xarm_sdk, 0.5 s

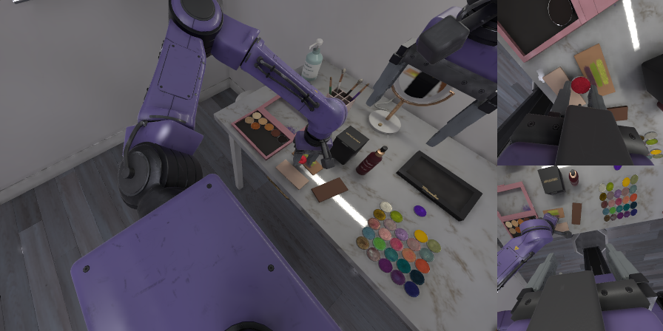R 417 73 373, 0 0 -100, 0 -100 0, 94. L 438 205 44, -3 3 -100, 77 -63 -4, 35. Camera 91 52 599, 31 39 -87, 78 -62 0
right.set_servo_cartesian([417.5, 73.1, 372.7, 180.0, 0.0, 0.0])
right.set_gripper_position(850)
left.set_servo_cartesian([437.9, 204.8, 43.7, -177.5, -0.2, 50.9])
left.set_gripper_position(317)

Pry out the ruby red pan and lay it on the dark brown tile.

right.set_servo_cartesian([417.4, 72.7, 372.9, 180.0, 0.0, 0.0])
left.set_servo_cartesian([444.8, 84.8, 35.7, -180.1, 0.0, 54.6])
left.set_gripper_position(264)
